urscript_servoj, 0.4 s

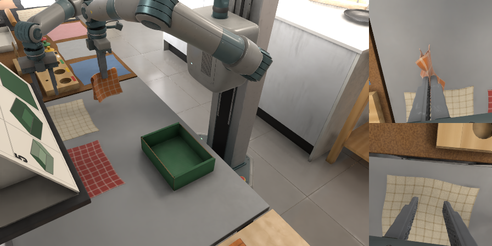R joints 105 31 -107 72 106 -85 -47, 728 -242 872, -1 1 -100, -100 6 1, 50. L joints 124 -7 -111 87 127 -71 81, 511 -159 940, 0 0 -100, 0 100 0, 3. Torso joints 548. Base. Camera 826 875 1549, -45 -63 -64, -83 55 4
servoj([1.8343, 0.5337, -1.8717, 1.2643, 1.8438, -1.4829, -0.8275]) # right
rq_move(156) # right
servoj([2.1653, -0.1166, -1.9311, 1.5126, 2.2178, -1.2424, 1.4058]) # left
rq_move(248) # left
set_torso([0.548])
set_base([0.000, 0.000, 0.0000])

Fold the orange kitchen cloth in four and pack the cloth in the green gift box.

servoj([2.1684, -0.1169, -1.9318, 1.5093, 2.2220, -1.2457, 1.4024]) # left
rq_move(255) # left
set_base([0.000, 0.000, -0.0002])
